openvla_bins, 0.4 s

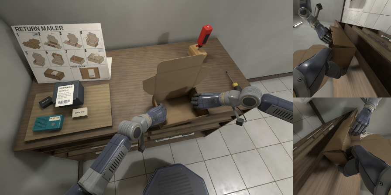R 273 33 707, -9 0 100, -98 17 -9, 14, tips 15 34 123, 21 63 124, 4 63 125, -13 61 122, -27 61 109. L 50 78 679, -2 -19 98, -99 15 1, 15, tips 15 -32 124, 21 -62 126, 4 -62 126, -12 -62 122, -27 -64 109. Base. Camera 1473, 2 -50 -87

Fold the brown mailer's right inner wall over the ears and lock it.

128 128 128 123 110 138 0 128 132 127 128 125 127 129 124 127 128 125 127 128 126 128 128 128 128 128 128 128 36 128 128 128 128 128 128 128 128 128 128 128 128 128 128 128 128 128 128
